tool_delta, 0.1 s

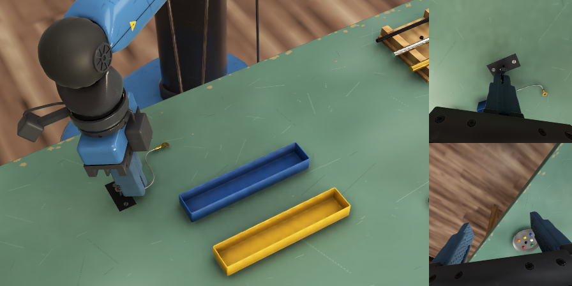R -417 575 599, 0 100 0, 96 0 -27, 94. L -121 706 557, 17 99 -2, 12 0 99, 2. Camera 733, -2 75 66, 100 2 0

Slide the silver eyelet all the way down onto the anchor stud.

R500500500 L501500506500500500498
